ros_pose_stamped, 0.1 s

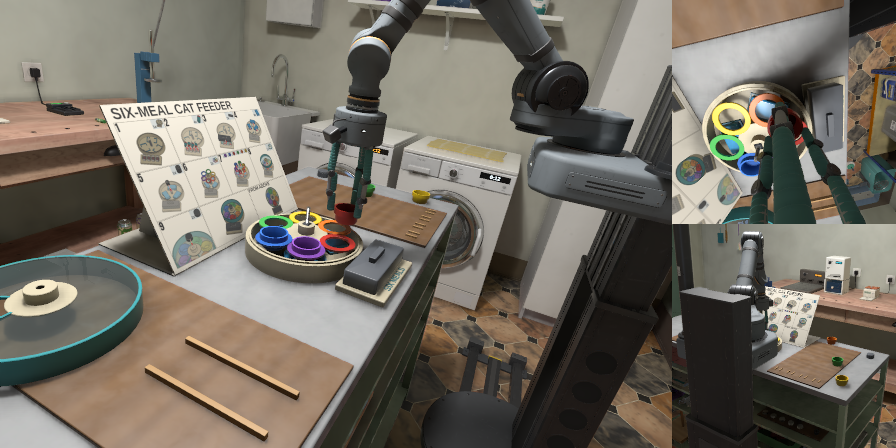R 488 264 117, 0 -1 -100, -87 -49 0, 56. Base. Camera 218 1019 409, 33 -86 -39, -90 -41 13
pose: {position: {x: 0.4880, y: 0.2642, z: 0.1173}, orientation: {x: 0.862, y: -0.507, z: 0.001, w: 0.003}}
gripper: {position: 0.0558}
base: {forward: 0.0000, left: 0.0000, turn_left: 0.000}

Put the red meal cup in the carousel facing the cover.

pose: {position: {x: 0.4814, y: 0.3083, z: 0.1122}, orientation: {x: 0.860, y: -0.511, z: 0.001, w: -0.002}}
gripper: {position: 0.0522}
